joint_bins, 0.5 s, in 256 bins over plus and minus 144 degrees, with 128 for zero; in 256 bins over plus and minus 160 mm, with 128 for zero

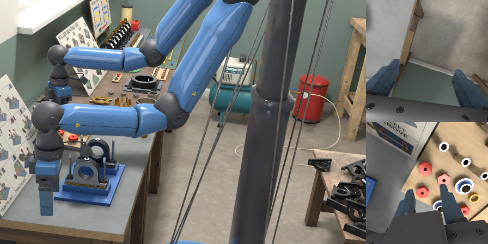R joints -6 26 67 1 -93 -27, 586 -161 102, -1 1 -100, 54 -84 -1, 45. L joints 22 22 79 0 -100 -22, 531 398 130, 0 0 -100, 0 100 0, 94. Torso joints 781. Base. Camera 354 1441 832, -12 -90 -41, -99 9 9

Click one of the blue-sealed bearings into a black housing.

137 131 117 128 136 153 123 128 128 128 128 128 128 255 128 128 128 128
